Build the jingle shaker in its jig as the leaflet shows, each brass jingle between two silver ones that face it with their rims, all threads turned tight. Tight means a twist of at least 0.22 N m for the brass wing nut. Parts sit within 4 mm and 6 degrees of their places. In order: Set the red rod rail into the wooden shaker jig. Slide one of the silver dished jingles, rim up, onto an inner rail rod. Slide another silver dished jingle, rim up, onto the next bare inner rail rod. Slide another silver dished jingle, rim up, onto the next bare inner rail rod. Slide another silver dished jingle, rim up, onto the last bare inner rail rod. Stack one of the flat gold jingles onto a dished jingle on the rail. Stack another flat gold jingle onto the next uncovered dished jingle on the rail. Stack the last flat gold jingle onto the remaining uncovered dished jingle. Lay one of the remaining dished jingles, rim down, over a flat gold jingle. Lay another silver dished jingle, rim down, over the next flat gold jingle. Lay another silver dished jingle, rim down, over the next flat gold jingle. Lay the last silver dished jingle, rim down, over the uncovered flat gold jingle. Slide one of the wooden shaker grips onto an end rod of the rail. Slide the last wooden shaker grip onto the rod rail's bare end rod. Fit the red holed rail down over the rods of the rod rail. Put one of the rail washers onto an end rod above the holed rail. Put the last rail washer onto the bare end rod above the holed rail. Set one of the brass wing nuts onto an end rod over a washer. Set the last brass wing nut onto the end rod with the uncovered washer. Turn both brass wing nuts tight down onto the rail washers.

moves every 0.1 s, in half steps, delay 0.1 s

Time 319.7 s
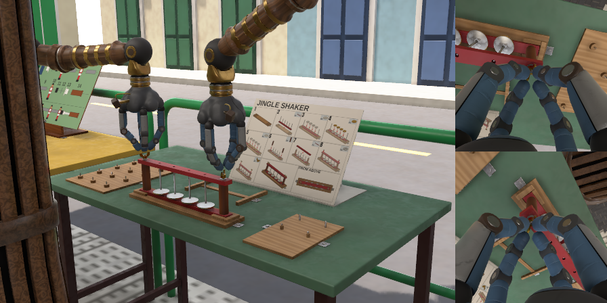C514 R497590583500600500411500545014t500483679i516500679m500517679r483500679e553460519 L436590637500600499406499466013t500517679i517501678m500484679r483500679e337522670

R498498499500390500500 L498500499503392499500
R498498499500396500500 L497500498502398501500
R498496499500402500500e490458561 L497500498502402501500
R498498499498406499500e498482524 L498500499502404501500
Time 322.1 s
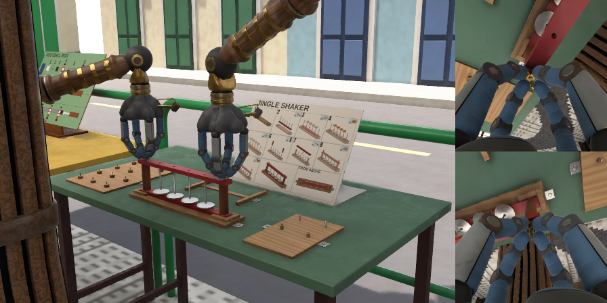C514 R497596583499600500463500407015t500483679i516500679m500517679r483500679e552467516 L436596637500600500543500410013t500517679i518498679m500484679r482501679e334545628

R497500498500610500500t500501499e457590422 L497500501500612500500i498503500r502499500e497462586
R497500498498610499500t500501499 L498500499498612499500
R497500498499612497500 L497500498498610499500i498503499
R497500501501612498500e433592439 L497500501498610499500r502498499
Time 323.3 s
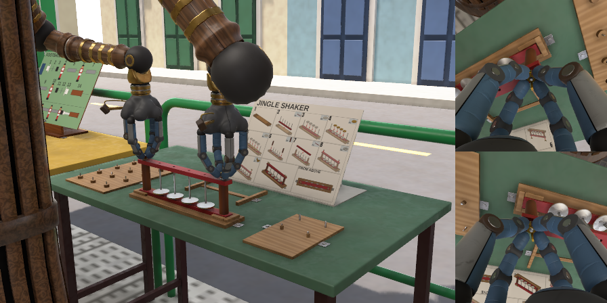C514 R497596583499600500479499598014t500483679i516500679m501517680r483500679e506523478 L436596637500600501414500552013t500517679i516501679m500484679r483500679e347505688

R498500499498612499500 L497498498497612501500
R498500499500610500500e399554520 L498498499500612500500
R498500499498604499500m497498499 L498498499500606500500
R498500499498598499500e440530521 L498498499500598500500
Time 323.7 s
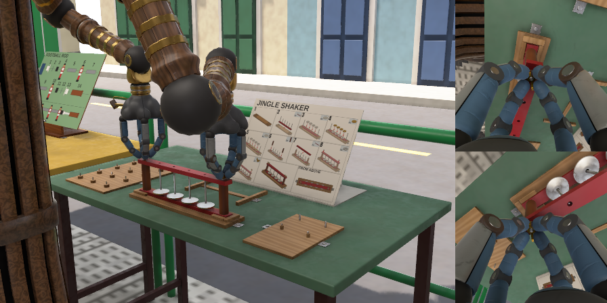C514 R497596583499600500560500580013t500484679i516500679m501517679r483500679e483537479 L436596637500600501483499598013t500517679i517501679m500484679r483500678e361486698

R498500499499594497500m497499499e474514513 L498498499500594500500i499501500
R498498499499594497500e494504506 L498498499499592502500r502498500
R499498497500594500500e501500503 L498498499499592502500
R499500497500592500500e501500503 L498498499500594500500
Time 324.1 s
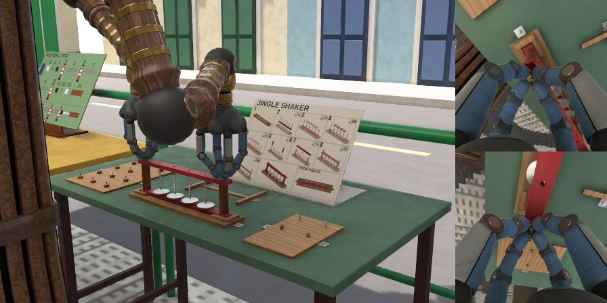C514 R497596583500600500598500519013t500483679i516500679m500517679r483500679e475540482 L435596637500600500553500585013t500517679i517501679m500484679r483500679e376470702

R499500497500592500500e501502503 L498498499500594500500
R497498498500594500500t500500499e501502503 L498500499500592500500i498500499
R497498498500594500500e501500503 L498500499500592500500
R498500499501590498500e504498500 L498498499499590502500r502499499e562448480
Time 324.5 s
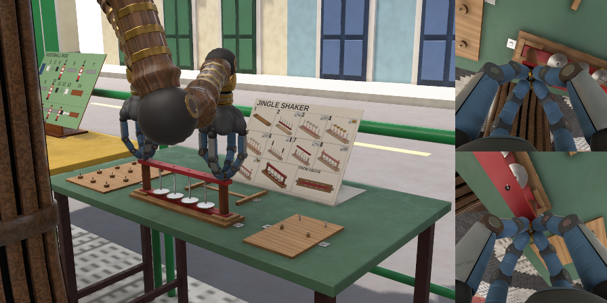C514 R497596583500600500587500451014t500483679i516500679m500516678r483500679e475540482 L436596638500600500595500530013t500517679i517500679m500484679r483500679e392456701

R498500499501576498500e520494498 L498498499499576502500e523482492
R497498498500556500500e530490496 L498498499500556500500e485512505
R497498501500530500500 L497498498500530500500
R497498501t500502499 Lr501499499e492508502
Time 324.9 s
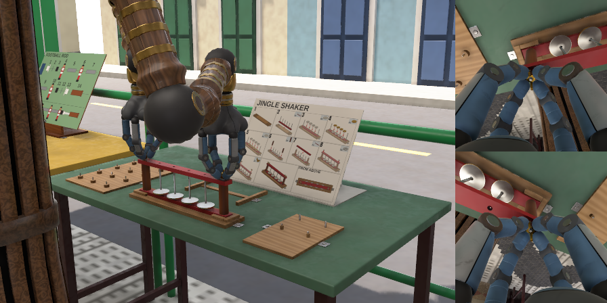C514 R497596583500600500547500412014t500483679i516500679m499516678r483500679e478539481 L436596637500600500596500473013t500517679i517499679m500484679r484500679e397451699

Rm499499500 Li498502499
Rt500502500
R497496498500498500500m500499500e512496500 L497496498500498500500
R498484499500488500500e537486496 L497486498500488500500e473506510
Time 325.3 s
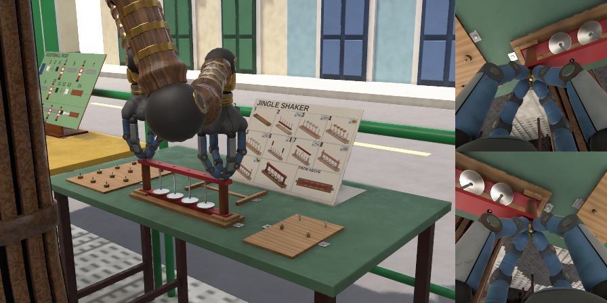C514 R497596583500600500543500410014t500483679i516500679m499517679r483500679e478539481 L436596637500600500595500470013t500517679i517500679m500484679r483500679e396453700

R498474499500474500500e550480496 L497474501500474500500i497502499r501499499e462510515
R498472499500460500500e542482499 L497474501501460498500e460512514
R498478499500444500500t500500499e544480500 L498480499501444498500i499500500r500501500
R498488499500420500500t500499500m501500500e569464496 L498490499500420500500i501499501r499501501
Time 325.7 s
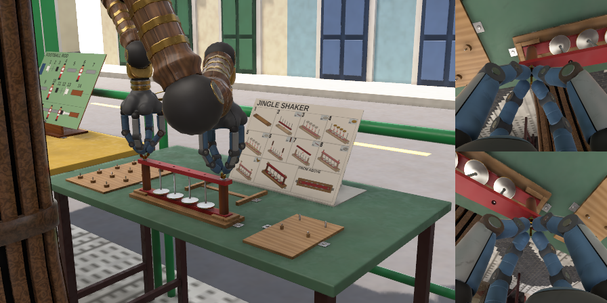C514 R497592583500600500559500419012t500484679i516500679m499516679r483500679e487535480 L436592638500600500599500488013t500517679i515502678m500484679r485499678e389454702

R498496499502400501500e593446495 L498496499500400500500
R500500500502392501500 L498500499500392500500i501499500
R498500499500390500500 L498500499501390498500i501499500
R498498499499390502500 L498500499501390498500
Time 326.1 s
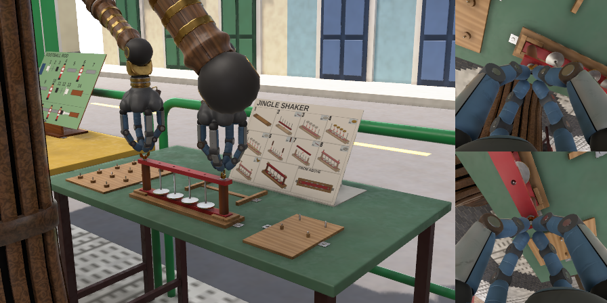C514 R497591583501600500597500476013t500484679i516500679m500516679r483500679e505524479 L436590637500600500584501555013t500517679i516501679m500484679r483500679e375468703

R498498499499392502500 L497500498500390500500
R498498499502392501500 L497500498500390500500
R498498499502390501500e587410538 L497500498501392498500
R498498499499390502500 L498500499503392499500
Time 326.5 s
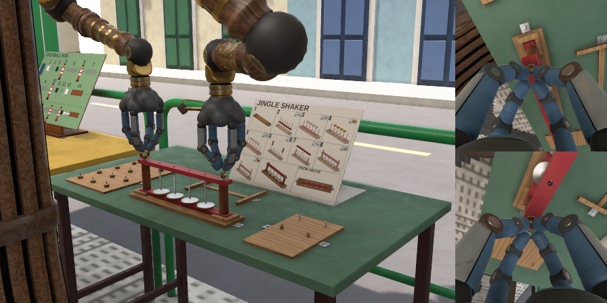C514 R497591583501600500583499556013t500484679i516500679m500516679r483500679e526507483 L436591637500600499515501599013t500517679i517500679m500484679r483500679e359486699

R498498499499390502500 L498500499502390501500
R498498499499390502500 L498500499500390500500
R498498499500390500500e558410563 L498500499500390500500
R498498499500392500500 L497500498501390498500
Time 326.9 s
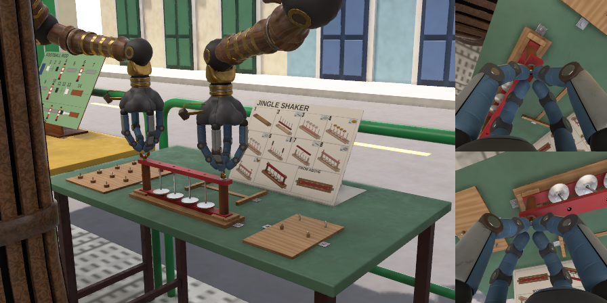C514 R497591583500600500513500599013t500484679i516500679m500516679r483500679e542487495 L436590638500600500437500577013t500517679i517500679m500484679r483500679e346504688

R498498499499392502500 L497500498503390499500
R497498498499390502500 L498498499502392501500
R498498499500390500500e530412584 L498500499500392500500
R498498499500390500500 L497500498500390500500
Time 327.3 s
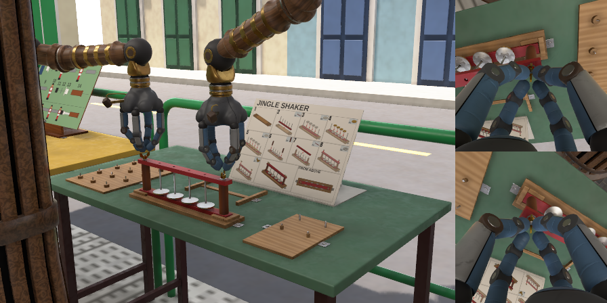C514 R497591583501600500435500576013t500484679i516500679m500516679r483500679e551469510 L436590637500600500400500505013t500517679i517500679m500484679r483500679e337521671

R498498499499390502500 L498500499502390501500
R498498499499392502500 L498500499502390501500
R498498499500392500500 L497500498502392501500
R498498499500396500500 L497498498502398501500e504546403
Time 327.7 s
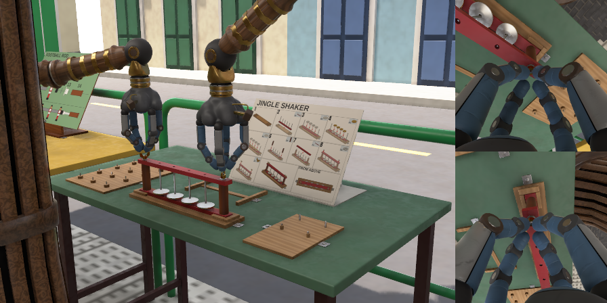C514 R497591583500600500400500503013t500484679i516500679m500516679r483500679e554451530 L436591638500600499430499429013t500517679i517500679m500484679r483500679e333536649

R498498499498402499500e493460556 L498498499502404501500
R497498501500406500500e498488515 L498500499502404501500
R498498499500406500500e501500498 L498500496502404501500
R499498497500404500500e500500500 L498498496502406501500
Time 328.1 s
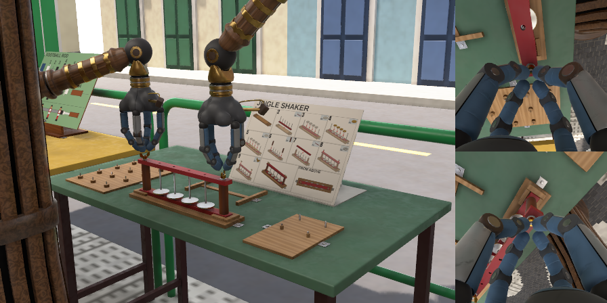C514 R497591583500600500426500433013t500484679i516500679m500516679r483500679e553442542 L435591638500600499498499400013t500517679i517500679m500484679r483500679e334544630

R498498499500404500500e500500500 L498498499503406499500
R497500501500406500500e500502500 L497500501502406501500
R497498501500406500500e499500502 L498500499500404500500
R498498499500406500500e498500503 L498500499500406500500
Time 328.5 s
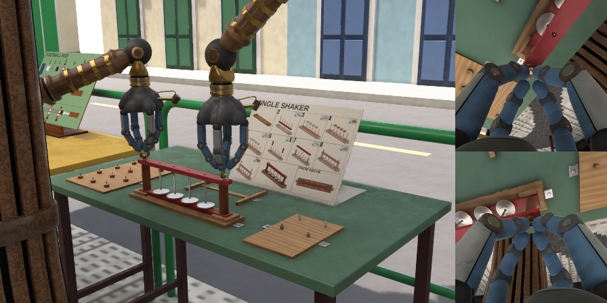C514 R497591583500600500489500401013t500484679i516500679m500516679r483500679e553442541 L436590637500600500565500424013t500517679i517500679m500484679r483500679e337548619

R497498498500420500500e499500502 L497500498500420500500e507504488
R497500498500438500500e499504502 L496500500500440500500e501502510
R498510499501464498500e499514497 L497510501500466500500e496498519
R497520501e501526494 L498520499500488500500e492496518
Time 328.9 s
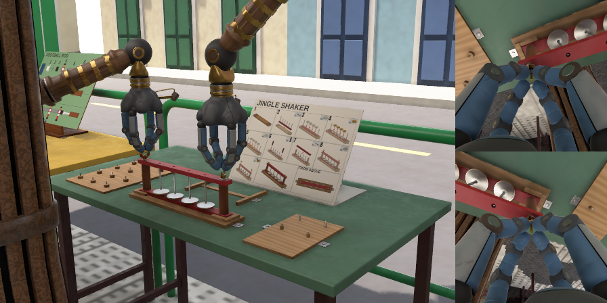C514 R497591582500600500547500412013t500484679i516500679m500516679r483500679e553443542 L436591637500600500597500475013t500517679i517500679m500484679r483500679e337548616

R497524501e499530493 L497524498e490494517
R498520499500504500500e500528491 L498522499501504498500e493496517
R498512499500522500500e502530476 L497512501501522498500e494496519
R498504499500546500500e503538454 L497504501500546500500
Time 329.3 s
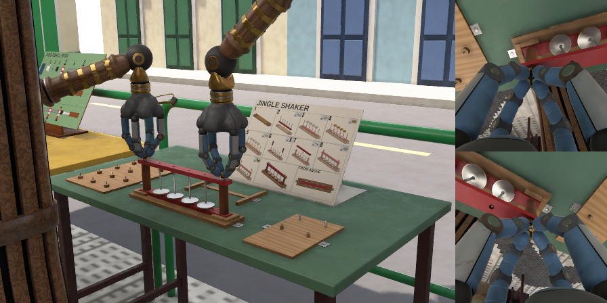C514 R497595583500600500551500414013t500483679i516500679m500516679r483500679e553448540 L436595637500600500598500479013t500517679i517500679m500484679r483500679e335547620

R498500499500574500500 L497498498500576500500
R498500499500598500500 L497500498500600500500
R498500499501610498500m499500500 L498500499500612500500
R498500499501612498500e479588403 L497500501498614499500i499502499r500498500
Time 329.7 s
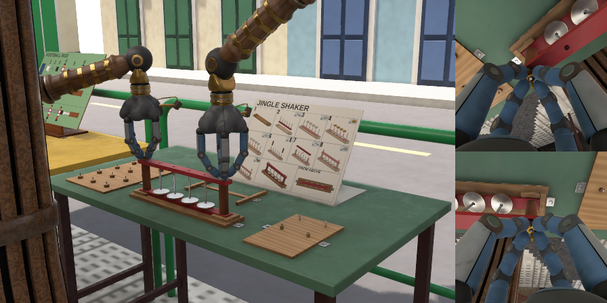C514 R497596583499600500501500400014t500483679i516500679m501517679r483500679e553459525 L435596637500600501573501432013t500517679i518499679m500484679r483502679e333544630

R498500499500612500500 L497500501498614499500
R498500499500612500500 L497500501498612499500i498503499r501498500
R498500499499612497500e454592423 L498498499498612499500
R497500498499612497500 L498498499498614499500r501498499
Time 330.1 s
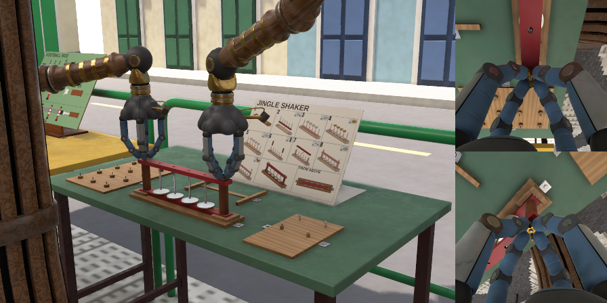C514 R497596583499600500425499434014t500483679i516500679m501517679r483500679e548478505 L435596638500600501496501400013t500517679i518499679m500484679r483501679e332535650

R497500498501612498500 L498500499498614499500r501498499
R496500500501610498500m498499499 L498500499498610499500e529434586
R497500498500598500500 L498498499500600500500i498503500e526448563
R498500499500586500500 L497498501500588500500
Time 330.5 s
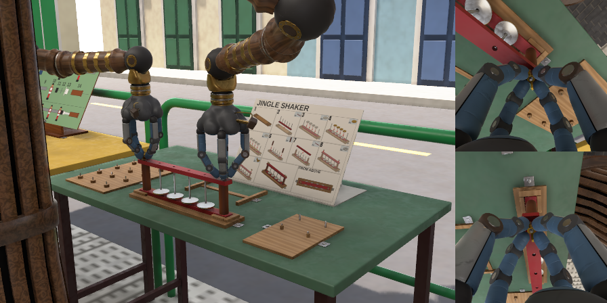C514 R497596583500600500401500513015t500483679i516500679m501517679r483500679e535497489 L436596637500600500422500438013t500517679i517500679m500484679r483500679e337521672

R498500499499584497500e434568474 L496498500499584502500
R497500501499594497500 L497500501499596502500r502499499
R496500500500606500500 L498500499498608499500
R497500501500610500500t500501500e400580482 L498498499498612499500i499502499
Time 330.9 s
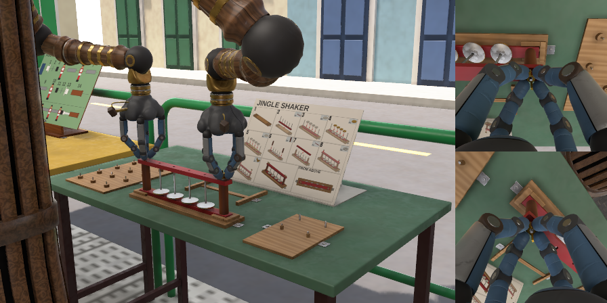C514 R497596582500600500431500573015t500483679i516500679m500517679r483500679e520513481 L436596637500600501400500503013t500517679i516500679m500484679r483499679e345508685

R498500499498612499500 L497498501500612500500
R498500499498612499500 L497500501499612502500i500502499
R498500499499610497500m498498499e396566509 L497500498499614502500
R498500499499610497500 L498498499500614500500r502500499
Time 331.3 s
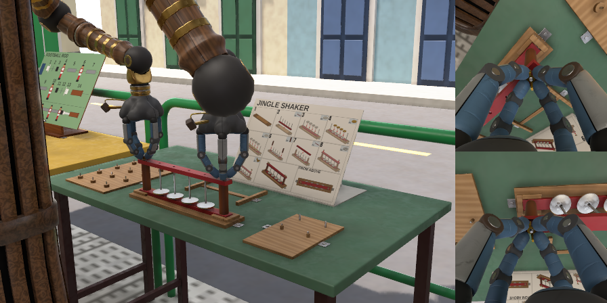C514 R497596583499600500509500600014t500483679i516500679m501517679r483500679e497529478 L435596638500600501437500577013t500517679i516500679m500484679r483499679e358490697

R498498499498610499500 L498498499500610500500
R497498498498604499500 L498498499499604502500
R498500499498596499500m497499500e452522516 L498498499499598502500
R498500499501592498500e483508509 L498498499500594500500i499501500
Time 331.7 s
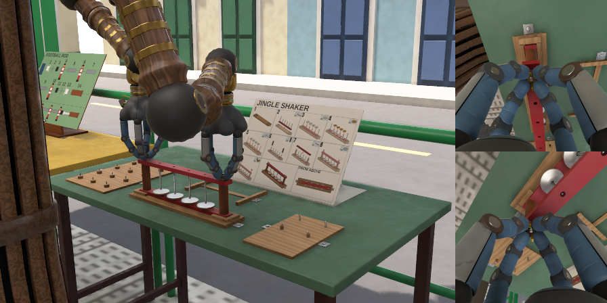C514 R497596583500600500579500561014t500483679i516500679m501517678r483500679e477540481 L435596637500600501515499599013t500517679i517501679m500484679r483500679e375472702

R498500499501592498500e498502503 L498498499500594500500r502499500
R499498497500594500500t500501499e502500504 L498498499500586500500e560444493
R498498499500594500500e501500505 L498498499500568500500r503499499e517482498
R497500498500594500500e501502503 L498498499500550500500i498501499e480516502
